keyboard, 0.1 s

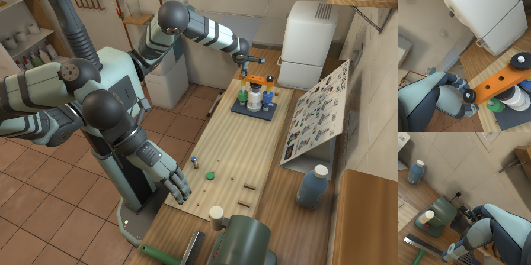R -110 465 278, 0 100 0, 82 0 -57, 81, tips 13 -10 103, 18 89 104, 3 90 105, -11 90 102. L 135 672 929, 0 100 0, -20 0 -98, 34, tips 12 -16 104, 20 -62 105, 5 -63 105, -8 -34 55. Base. Camera 883, -7 75 66, 100 9 0

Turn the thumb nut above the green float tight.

L> q12 x1
